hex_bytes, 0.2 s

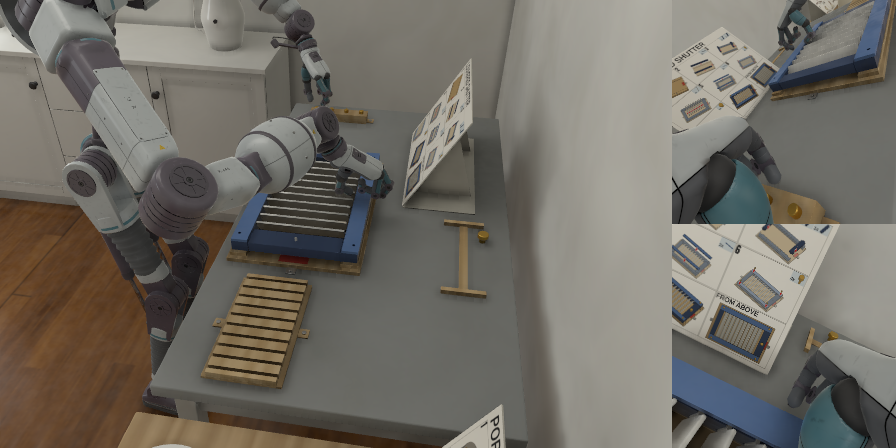R 73 882 1322, 0 99 17, 98 3 -17, 31, tips 24 22 135, 25 92 136, 9 55 83. L -58 880 1888, 5 100 -7, -58 8 81, 37, tips 22 -17 147, 23 -94 141, 9 -55 93. Base. Camera 1736, 0 59 81, 100 0 0

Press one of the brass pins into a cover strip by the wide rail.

7517666BD8077FC7E7BF27FF8167FB8008008008007F583D800807806800800800C5F8127C77AA81385D804800800800800800800
